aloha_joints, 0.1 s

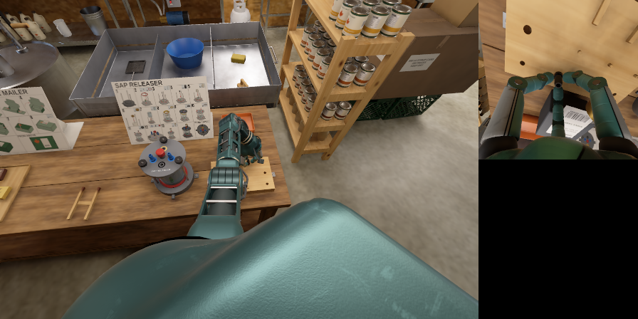R joints 47 43 43 -40 -88 -86, 381 -424 65, -1 0 -100, 75 66 -1, 19, tips 0 -18 152, 15 9 152, -15 9 152. Torso joints 740. Base. Head -46 57. Camera 78 -50 821, 37 -39 -84, -72 -69 0
[0.813, 0.755, 0.744, -0.704, -1.542, -1.498, 0.13, 0.000, -0.018, 0.152, 0.015, 0.009, 0.152, -0.015, 0.009, 0.152, 0.740, 0.000, 0.000, 0.000, -0.805, 1.001]

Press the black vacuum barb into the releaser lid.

[0.813, 0.752, 0.746, -0.705, -1.541, -1.498, 0.12, 0.000, -0.017, 0.152, 0.014, 0.009, 0.152, -0.015, 0.008, 0.152, 0.740, 0.000, 0.000, 0.000, -0.804, 1.001]
